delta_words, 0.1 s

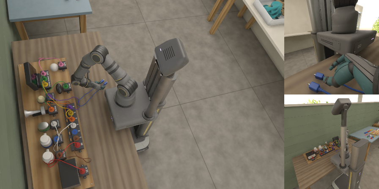R -28 1520 876, 46 68 57, 78 1 -63, 14, tips 12 21 104, 13 58 105, 5 37 63. Base. Camera 1556, 15 87 47, 98 -17 0

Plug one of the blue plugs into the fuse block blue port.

R right 3 down 4 away 4 tipleft 1 close 1t500500500i500500500m500500500 B500500500
